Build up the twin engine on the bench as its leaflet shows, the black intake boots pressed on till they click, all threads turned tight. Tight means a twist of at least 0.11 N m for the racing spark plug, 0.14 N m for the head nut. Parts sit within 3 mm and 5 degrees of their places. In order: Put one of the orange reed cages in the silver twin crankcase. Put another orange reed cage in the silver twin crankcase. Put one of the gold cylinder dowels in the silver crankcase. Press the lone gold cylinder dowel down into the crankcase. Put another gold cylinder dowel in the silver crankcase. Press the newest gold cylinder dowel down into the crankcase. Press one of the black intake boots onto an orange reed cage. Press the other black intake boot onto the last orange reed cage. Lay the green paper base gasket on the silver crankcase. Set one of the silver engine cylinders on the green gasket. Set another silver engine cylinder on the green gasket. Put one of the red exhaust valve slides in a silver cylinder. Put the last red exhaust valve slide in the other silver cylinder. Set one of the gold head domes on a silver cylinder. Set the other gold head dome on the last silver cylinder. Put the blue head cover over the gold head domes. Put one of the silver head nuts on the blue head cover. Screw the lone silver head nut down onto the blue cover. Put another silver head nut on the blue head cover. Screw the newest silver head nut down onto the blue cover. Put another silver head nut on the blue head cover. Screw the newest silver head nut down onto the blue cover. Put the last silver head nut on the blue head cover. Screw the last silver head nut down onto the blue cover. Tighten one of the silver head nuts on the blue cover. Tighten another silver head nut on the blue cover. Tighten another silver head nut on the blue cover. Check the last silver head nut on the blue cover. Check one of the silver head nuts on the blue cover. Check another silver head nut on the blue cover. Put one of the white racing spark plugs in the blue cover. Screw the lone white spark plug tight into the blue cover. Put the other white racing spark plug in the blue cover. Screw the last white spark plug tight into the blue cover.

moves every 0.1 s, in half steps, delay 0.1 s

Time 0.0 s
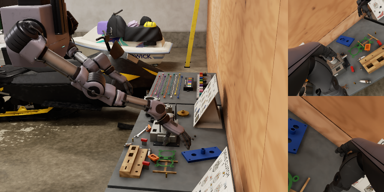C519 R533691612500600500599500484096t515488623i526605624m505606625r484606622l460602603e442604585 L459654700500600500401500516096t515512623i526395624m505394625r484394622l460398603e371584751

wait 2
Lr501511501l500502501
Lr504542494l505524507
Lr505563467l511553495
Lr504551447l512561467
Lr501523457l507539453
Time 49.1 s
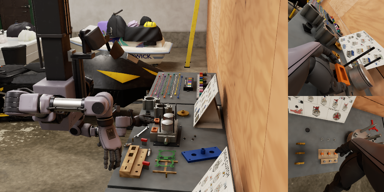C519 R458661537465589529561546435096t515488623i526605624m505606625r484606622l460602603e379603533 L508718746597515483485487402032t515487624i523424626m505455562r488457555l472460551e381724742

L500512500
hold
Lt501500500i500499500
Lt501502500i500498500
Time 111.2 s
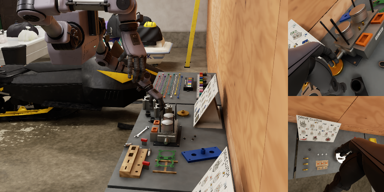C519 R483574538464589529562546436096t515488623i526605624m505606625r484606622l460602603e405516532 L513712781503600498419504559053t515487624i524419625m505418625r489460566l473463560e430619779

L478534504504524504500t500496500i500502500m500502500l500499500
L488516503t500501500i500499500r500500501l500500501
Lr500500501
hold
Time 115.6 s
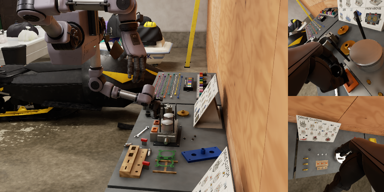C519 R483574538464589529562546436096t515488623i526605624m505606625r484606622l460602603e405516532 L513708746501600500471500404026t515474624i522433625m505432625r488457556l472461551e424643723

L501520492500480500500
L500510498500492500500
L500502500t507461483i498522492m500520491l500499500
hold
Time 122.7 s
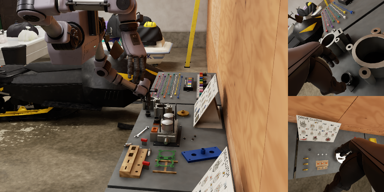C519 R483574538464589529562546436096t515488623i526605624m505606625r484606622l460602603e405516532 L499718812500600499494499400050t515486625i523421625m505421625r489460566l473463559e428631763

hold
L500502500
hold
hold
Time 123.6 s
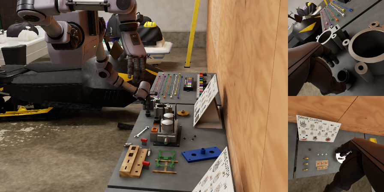C519 R483574538464589529562546436096t515488623i526605624m505606625r484606622l460602603e405516532 L499723811500600500493500400050t515486625i523421625m505421625r489460566l473463559e432633759

L500532500t500495500i500505500m500505500
L500528500t500491500i499508500m500508500
L500518500t500489500i499510500m500510500
Lt500489500i499511500m500511500
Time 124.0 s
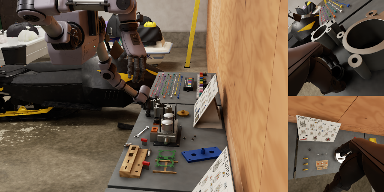C519 R483574538464589529562546436096t515488623i526605624m505606625r484606622l460602603e405516532 L499730811500600500493500400041t515482625i523426625m505425625r489460566l473463559e439634755

Lt500497500i500501500m500502500
Lt501483495i499507498m500506497r500500498l500500499
Lt503468487i499514495m500513493r500500497l500500497
Lt504462482i498519493m500518491
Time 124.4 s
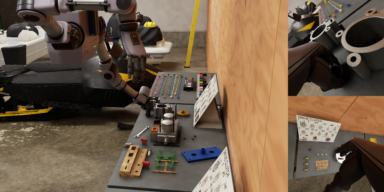C519 R483574538464589529562546436096t515488623i526605624m505606625r484606622l460602603e405516532 L499731811500600500493500400029t515475625i522431625m505431625r489460565l473463559e439634754

Lt504464484i498520493m500518492r500500497
Lt505463484i498522493m500520492r500500497l500500498
L500498500l500500498
L500484500t505462483r500500497l500500498
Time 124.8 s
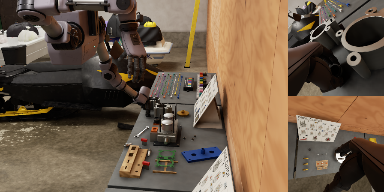C519 R483574538464589529562546436096t515488623i526605624m505606625r484606622l460602603e405516532 L499731811500600500493500400025t514473624i522432625m505432624r489460561l473463556e439634754

L500470502l500499498
L500456502
L500450502t506462483r500499498l500499498
L498454500
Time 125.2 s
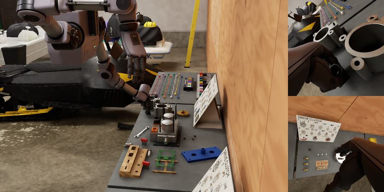C519 R483574538464589529562546436096t515488623i526605624m505606625r484606622l460602603e405516532 L499725811500600500493500400025t514473624i522432625m505432625r489460559l473462553e434633757

L500462500
L502478498r500499499l500499499
hold
L500500500
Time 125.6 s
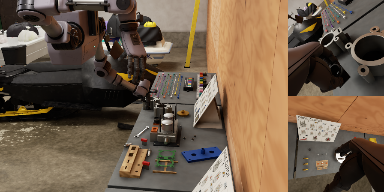C519 R483574538464589529562546436096t515488623i526605624m505606625r484606622l460602603e405516532 L499717811500600500493500400025t514473624i522432625m505432625r488458557l473461552e428631762

hold
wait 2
B501496500
B503486500
B507472500
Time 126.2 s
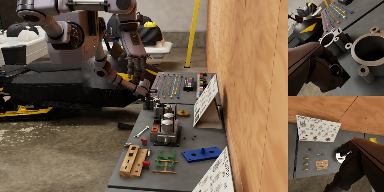C519 R483574537464589529562546436096t515488623i526605624m505606625r484606622l460602603e405516532 L499717811500600500493500400025t514473624i522432625m505432625r488458556l472460551e428631762

B511458500
B514448500
B515442501
B515442501
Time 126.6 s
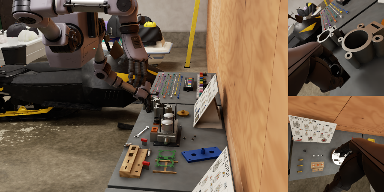C519 R485574521464589529562546436096t515488623i526605624m505606625r484606622l460602603e406516516 L501717795500600500493500400025t514473624i522432625m505432625r488458556l472460551e430631746

B514447500
Lt507462483r500499499l500499499 B512456500
B508468500
B504483500
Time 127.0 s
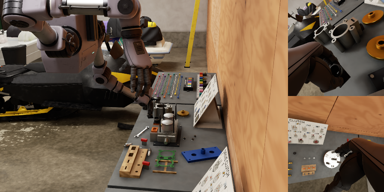C519 R488573497464589529562546436096t515488623i526605624m505606625r484606622l460602603e409516492 L503718770500600499494499400025t514473624i522432625m505432625r488458556l472460551e432631722

hold
hold
hold
hold
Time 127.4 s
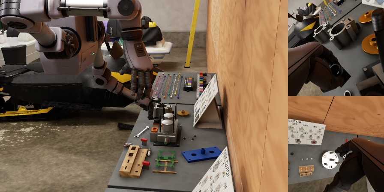C519 R488574494464589529562546436096t515488623i526605624m505606625r484606622l460602603e409516488 L503717767500600500494500400025t516473624i522432625m505433625r488457555l472460550e432631718

hold
hold
L500476498500502500500
L500448496500504500500
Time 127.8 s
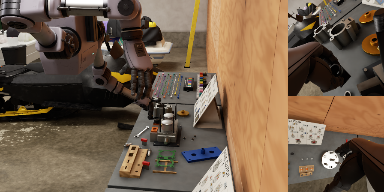C519 R488574494464589529562546436096t515488623i526605624m505606625r484606622l460602603e409516488 L503717767500600500494500400025t516473624i522432625m505433625r488457555l472460550e432631718

L503424482500508500500
L505414458500512500500
L508432425500516500500
L511460403498518500500
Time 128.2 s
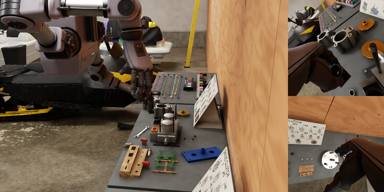C519 R488574494464589529562546436096t515488623i526605624m505606625r484606622l460602603e409516488 L504703762501600500488500401025t516473624i522432625m505433625r488457555l472460550e424626725

L514482389498520502500
L513494385500520500500
L513502383500520500500
L511510387498520500500
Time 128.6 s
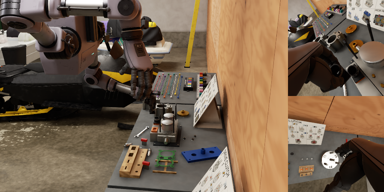C519 R488574493464589529562546436096t515488623i526605624m505606625r484606622l460602603e409516488 L506697740500600500474500403025t516473624i522432625m505433625r488457555l472460550e419632715

L513532405498518500500
L510554421500516500500
L504562454500512500500
L501556484
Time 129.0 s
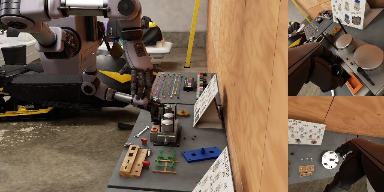C519 R488574493464589529562546436096t515488623i526605624m505606625r484606622l460602603e409516488 L509703719500600500462500408025t516473624i522432625m505433625r488457555l472460550e418639696

L498534502
Lt504462483i498522492
L500502500500502500500
L500500502
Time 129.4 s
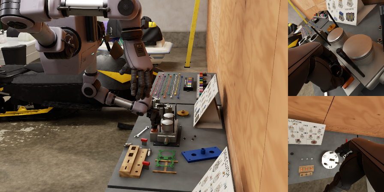C519 R488574493464589529562546436096t515488623i526605624m505606625r484606622l460602603e409516488 L509711717500600500459500409025t516473624i522432625m505433625r488457555l472460550e419640692

hold
hold
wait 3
L500500502
hold
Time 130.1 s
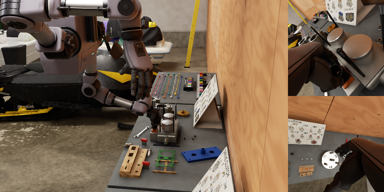C519 R488574493464589529562546436096t515488623i526605624m505606625r484606622l460602603e409516488 L509711717500600500458500409025t515473624i522432625m505432625r488457555l472460550e419640692

hold
hold
L502502500502500504500
L504506498507498510500
L504508496509498513500
